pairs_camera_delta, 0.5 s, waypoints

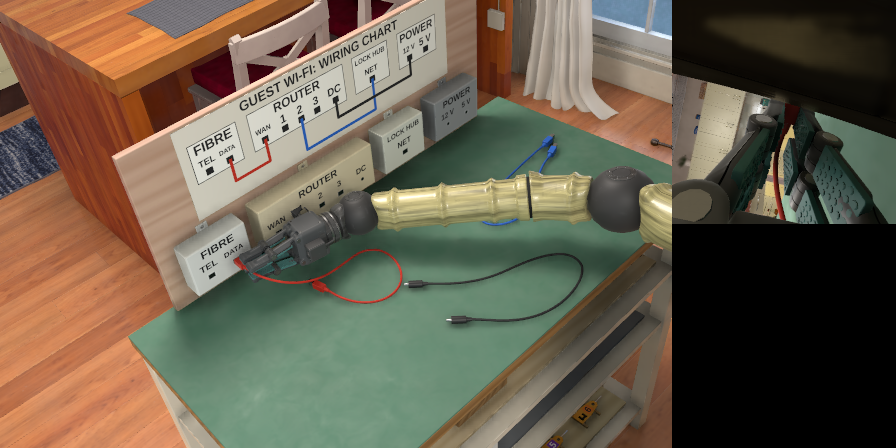R -152 77 1330, -85 43 -32, 14 75 64, 12. Camera 970, -13 -75 -64

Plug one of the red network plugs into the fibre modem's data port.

position x=-2 y=-1 z=+2 rotation rx=+0.4 ry=+0.9 rz=+0.2 grip=-12
